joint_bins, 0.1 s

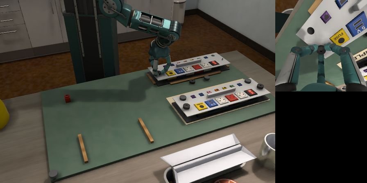R joints -94 22 52 29 -102 47, 4 347 814, 1 -1 -100, 69 72 0, 21, tips 0 -19 152, 16 9 151, -17 10 151. Torso joints 821. Base. Camera 1004 403 1457, -79 -12 -61, -15 99 -1

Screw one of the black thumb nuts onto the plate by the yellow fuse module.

131 118 143 139 148 164 11 128 128 128 129 128 128 128 128 128 128 128 128 128
